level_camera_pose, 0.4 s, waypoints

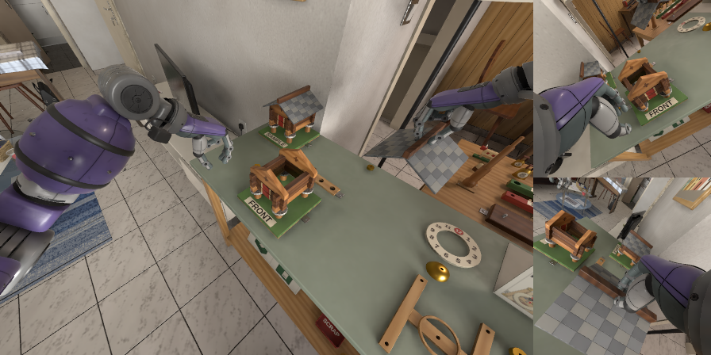R 387 290 393, 0 100 0, -66 0 75, 8, tips 16 35 124, 23 59 126, 6 58 126, -10 43 56. L -124 336 358, -1 100 -1, -76 -1 -65, 24, tips 15 -27 124, 23 -66 125, 6 -66 125, -10 -40 66. Base. Head 0 48. Camera 552, 0 74 67, 100 0 0
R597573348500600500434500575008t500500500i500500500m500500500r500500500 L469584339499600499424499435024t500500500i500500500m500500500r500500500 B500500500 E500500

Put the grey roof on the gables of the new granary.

R571570349500600500434500575000t502523491i498486495m499488494 L444587338499600500424499435024r500500499
